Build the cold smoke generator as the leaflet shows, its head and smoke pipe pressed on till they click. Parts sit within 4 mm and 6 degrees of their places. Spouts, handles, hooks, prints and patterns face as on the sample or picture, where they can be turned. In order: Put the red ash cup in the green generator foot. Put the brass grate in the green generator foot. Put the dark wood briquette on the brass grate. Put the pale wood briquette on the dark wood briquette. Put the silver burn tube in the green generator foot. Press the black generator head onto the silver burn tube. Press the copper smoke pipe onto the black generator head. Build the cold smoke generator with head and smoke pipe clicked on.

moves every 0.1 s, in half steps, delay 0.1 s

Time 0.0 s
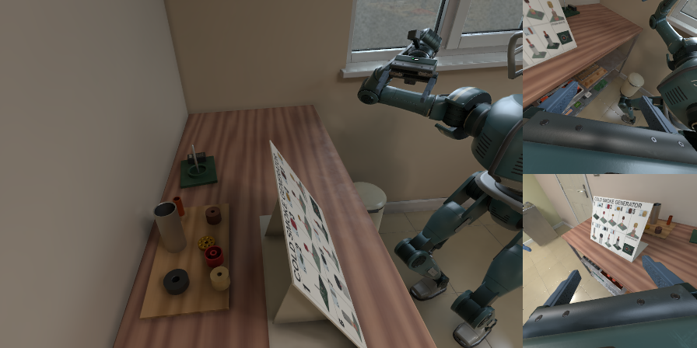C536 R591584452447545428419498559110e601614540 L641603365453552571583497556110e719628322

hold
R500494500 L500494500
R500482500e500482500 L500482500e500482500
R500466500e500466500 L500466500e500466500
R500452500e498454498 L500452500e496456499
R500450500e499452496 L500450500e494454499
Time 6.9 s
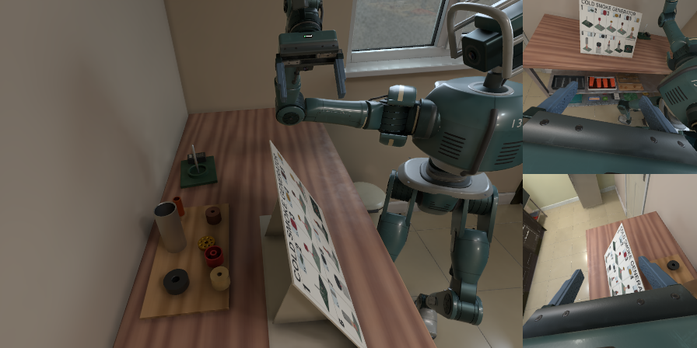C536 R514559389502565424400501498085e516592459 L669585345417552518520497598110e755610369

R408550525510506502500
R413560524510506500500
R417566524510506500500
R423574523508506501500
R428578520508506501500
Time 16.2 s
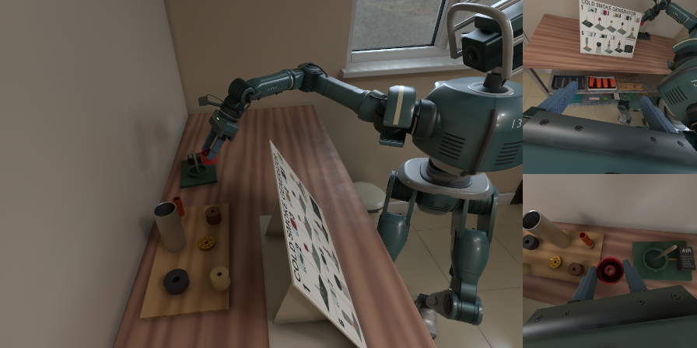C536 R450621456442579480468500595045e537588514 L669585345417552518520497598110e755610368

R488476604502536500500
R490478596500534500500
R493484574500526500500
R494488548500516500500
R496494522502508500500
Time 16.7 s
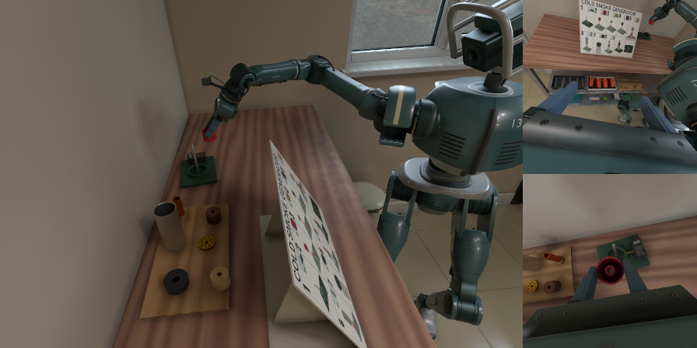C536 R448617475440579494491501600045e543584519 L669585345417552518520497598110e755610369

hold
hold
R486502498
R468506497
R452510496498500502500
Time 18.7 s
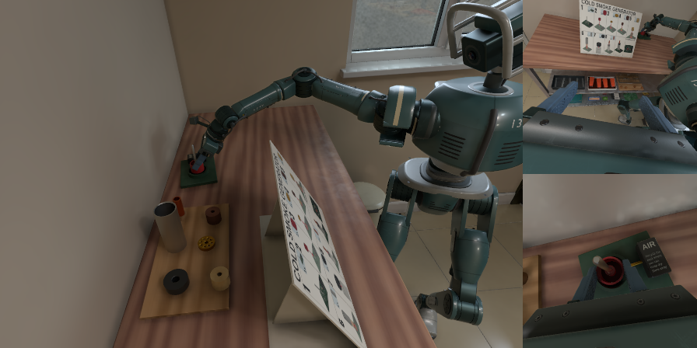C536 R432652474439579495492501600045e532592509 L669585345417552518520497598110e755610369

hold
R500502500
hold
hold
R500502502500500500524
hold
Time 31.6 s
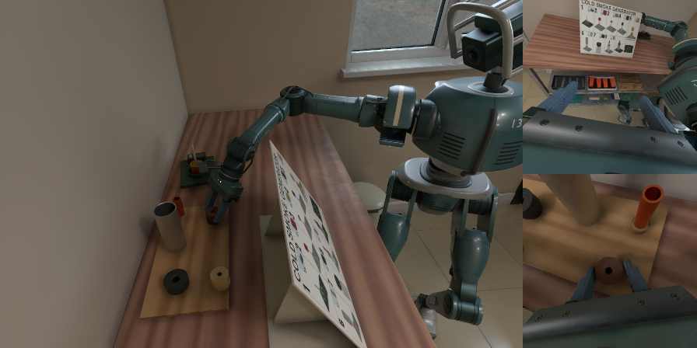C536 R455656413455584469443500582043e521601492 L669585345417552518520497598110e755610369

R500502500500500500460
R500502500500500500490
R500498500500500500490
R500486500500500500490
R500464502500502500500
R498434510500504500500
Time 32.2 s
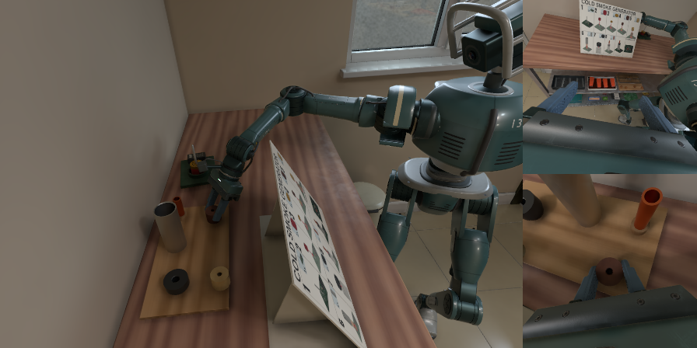C536 R455652413455584469444500583041e521601492 L669585345417552518520497598110e755610369

R494412523500508500500
R488408545500514500500
R485418562500522500500e512492524
R482436582500528500500e517494533
R479454596500532500500
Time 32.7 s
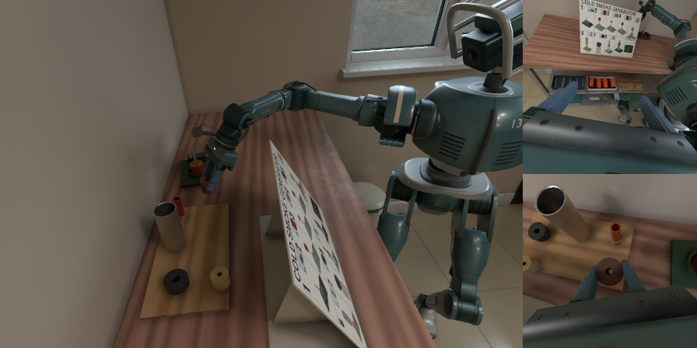C536 R452630427451584477457500590041e524599498 L669585345417552518520497598110e755610369

R478468606500534500500
R477476608500536500500
R477478608500536500500
R477478608500536500500
R478480606500534500500
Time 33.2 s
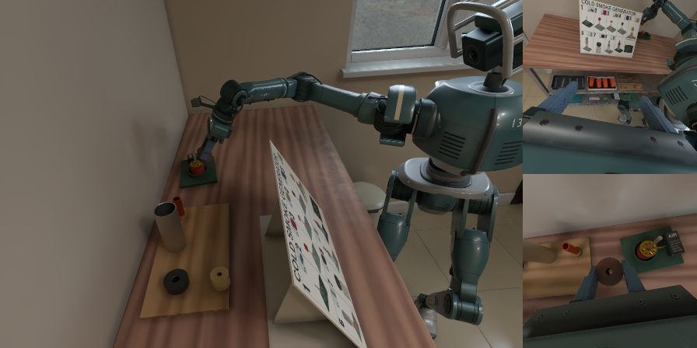C536 R445623459446584495493501600041e530594508 L669585345417552518520497598110e756610369

R481482598502532500500
R485486575502524500500
R490490547500516502500e505504507
R496494522500508500500e502504502
R499498506
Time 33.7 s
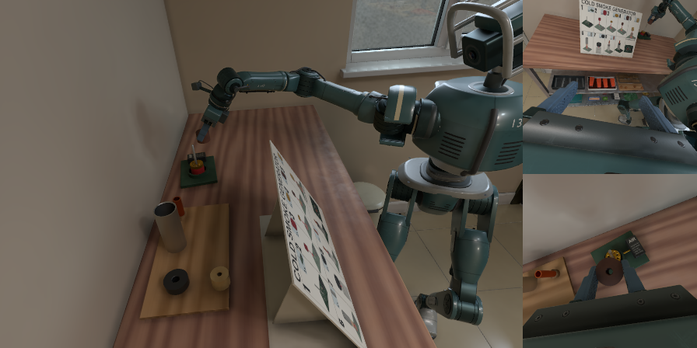C536 R443620474446584504509501600041e533593511 L669585345417552518520497598110e755610369

hold
hold
R484502499500500502500
R467504501
R455508502
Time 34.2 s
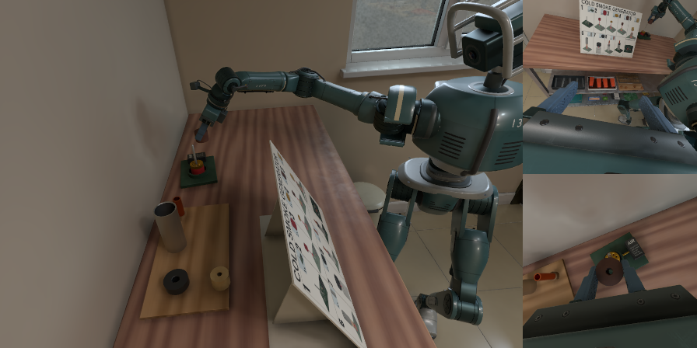C536 R438621474446584504509501600041e531593509 L669585345417552518520497598110e755610369

R451510504
R465514502
R484520501
R496522501
R500528500
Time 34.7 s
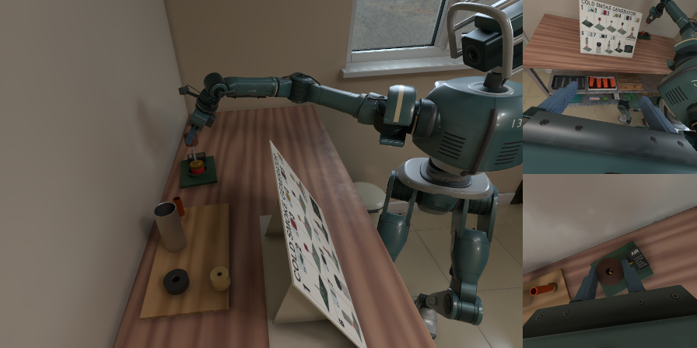C536 R431626475445584505509501600041e527595504 L669585345417552518520497598110e755610369

R500548500
R500566502
R502572502
R502564500
R500544500e498508500
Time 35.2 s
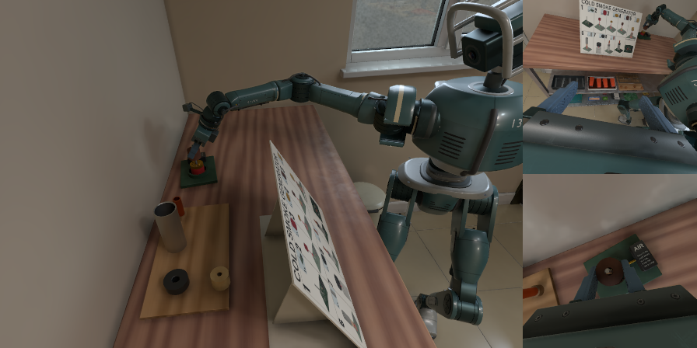C536 R431643475445584505509501600041e528595506 L669585345417552518520497598110e755610369

R500524500e498510500
R500510498
hold
hold
R500502500
R500502500500500500525
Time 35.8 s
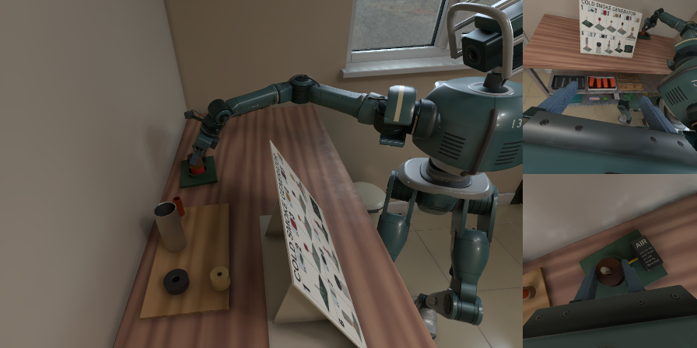C536 R431644475445584504509501600041e528596506 L669585345417552518520497598110e755610368

hold
hold
hold
hold
hold
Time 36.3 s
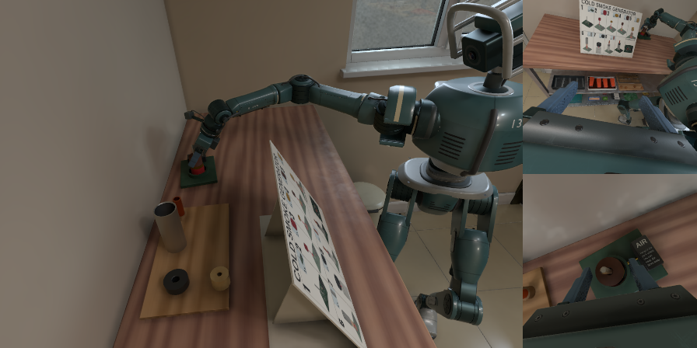C536 R431645475445584504509501600066e528596506 L669585345417552518520497598110e755610368

R502498500
R508486499
R519470497
R533452483500494500500
R546442467498486502500
R544458447497478504500
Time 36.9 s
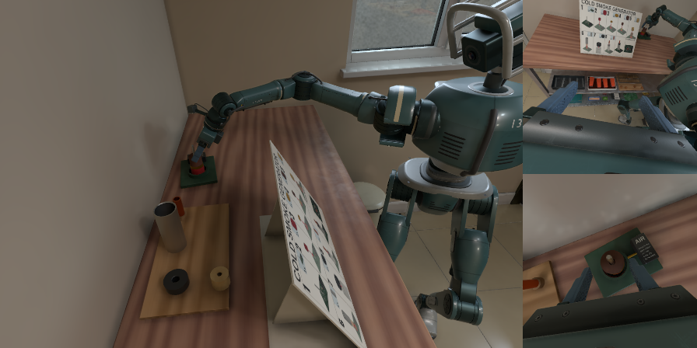C536 R438635471445583501504501600066e532594510 L669585345417552518520497598110e755610368

R535480429495470505500
R526498419495464505500
R522504421495464505500
R522506421495464503500
R522508421495464503500e491516492
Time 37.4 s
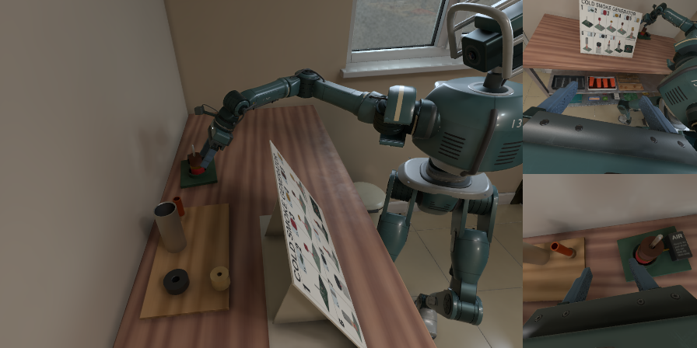C536 R446633450443580480473505596066e533594511 L669585345417552518520497598110e755610368

R522508419495464505500
R522506419495462507500
R522506421495464505500
R524506421495464505500
R524508421495464505500
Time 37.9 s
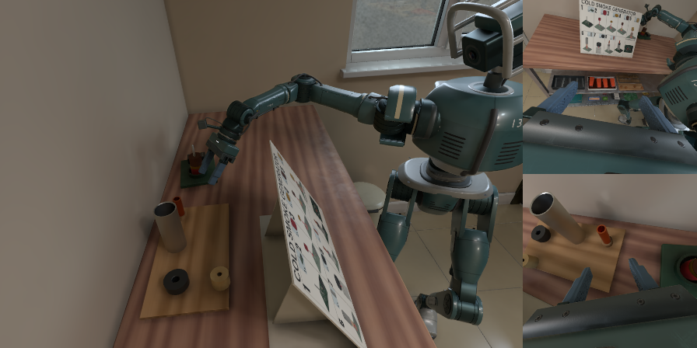C536 R453635426451575456439506579066e529597507 L669585345417552518520497598110e755610369

R524508421495464505500
R524506421495464505500
R525506423495464505500
R525506423495464505500
R525506423495464505500
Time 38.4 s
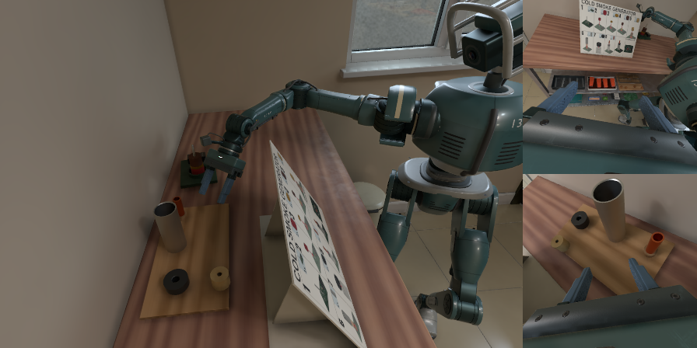C536 R460637405465571439416505553066e524600499 L669585345417552518520497598110e755610369

R525506423495464505500
R525506423497464506500
R528508422497464506500
R528508422495464505500
R524516419495468505500
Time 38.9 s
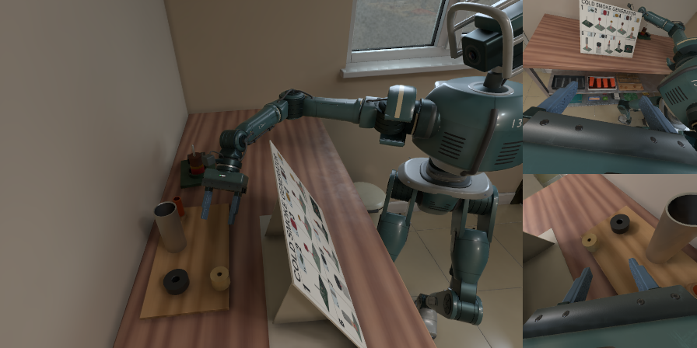C536 R466639385483568428403502525066e518604486 L669585345417552518520497598110e755610369

R518526418495472503500
R511536425498480502500
R505540438500490502500
R500534453500496502500
R498526467
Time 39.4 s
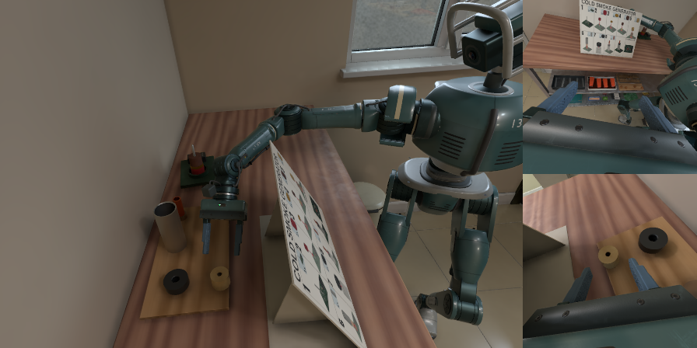C536 R469647367493566425400500509066e515609469 L669585345417552518520497598110e755610369

R499514484
hold
hold
R499506496
R498512487
R499518480
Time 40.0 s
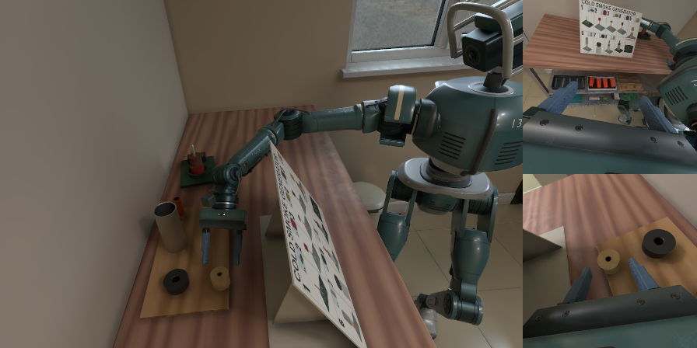C536 R468650364493566425400500509066e515611466 L669585345417552518520497598110e755610369

R500520478e500502478
R499518480
R498512486500500500460
R499510492500500500460
R501506496500500500460
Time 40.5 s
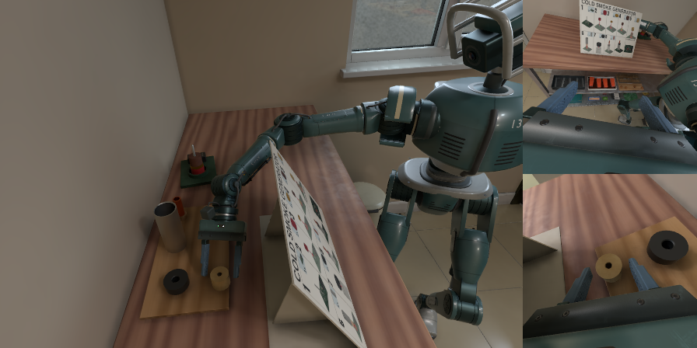C536 R468655359493566425400500509056e515612461 L669585345417552518520497598110e755611368

R500502498500500500460
R500500498500500500460
R500500500500500500490
R500498500500500500490
R500484502500500500490
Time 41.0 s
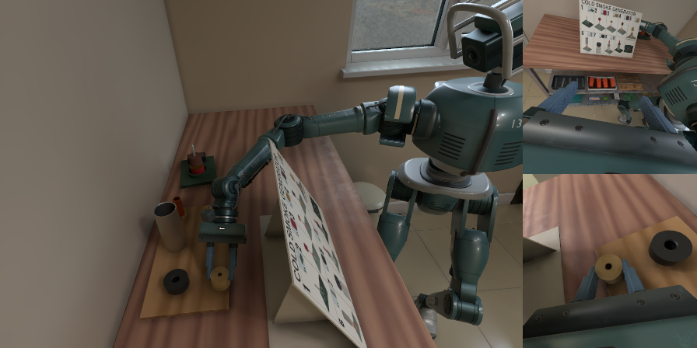C536 R468655358493566425400500509041e515612461 L669585345417552518520497598110e755611368

R499468508500502500500
R493456529500512500500
R489452555500520500500
R486458583500528500500
R483468599500534500500
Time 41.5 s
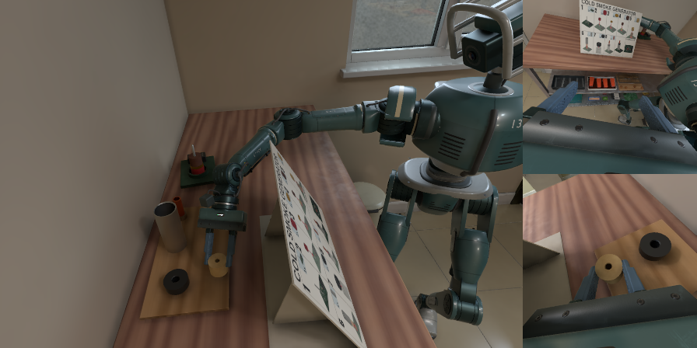C536 R466644370482566427403500523041e516607473 L669585345417552518520497598110e755611368

R482474604500536500500
R482474604498536500500
R484474607500536500500
R484474607500536500500
R482474606500538500500
